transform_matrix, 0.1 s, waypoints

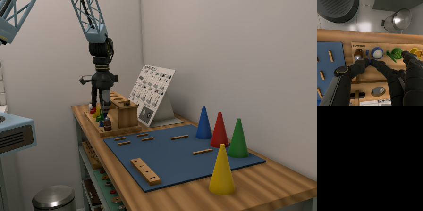R 624 80 113, 6 9 -99, 51 85 11, 0, tips 0 -13 175, 30 95 177, 0 8 178, -30 101 174. Base. Camera -261 -901 411, 78 59 -22, 60 -80 -4
matrix: -0.860 0.508 0.057 0.624 0.511 0.854 0.095 0.080 0.000 0.110 -0.994 0.113; gripper: 0.000; thumb: 0.000 -0.013 0.175; index: 0.030 0.095 0.177; middle: 0.000 0.008 0.178; ring: -0.030 0.101 0.174
base: 0.000 0.000 0.000

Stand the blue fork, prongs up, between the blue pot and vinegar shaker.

matrix: -0.860 0.508 0.057 0.625 0.511 0.854 0.095 0.079 0.000 0.110 -0.994 0.107; thumb: 0.000 -0.004 0.172; index: 0.030 0.094 0.177; middle: 0.000 -0.005 0.171; ring: -0.030 0.100 0.175
